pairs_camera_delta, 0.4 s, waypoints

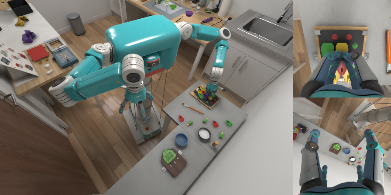R -42 31 610, -1 55 84, 89 -38 26, 126, tips 0 -73 123, 72 0 123, 0 72 123, -72 0 123. L 495 -20 1112, 10 70 71, -6 71 -70, 2, tips 0 6 123, 6 0 123, 0 -9 123, -9 0 124. Base. Camera 965, 1 -55 -83

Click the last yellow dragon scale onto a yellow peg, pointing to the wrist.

R: position x=+0 y=+0 z=+0 | L: position x=+4 y=+3 z=-2 rotation rx=+0.6 ry=+0.2 rz=-0.7 grip=+3 thumb thumb_x=+0 thumb_y=+2 thumb_z=+0 index index_x=+3 index_y=+0 index_z=+0 middle middle_x=+0 middle_y=-2 middle_z=+0 ring ring_x=-2 ring_y=+0 ring_z=+0 | base forward=+0 left=+0 turn_left=+0.0
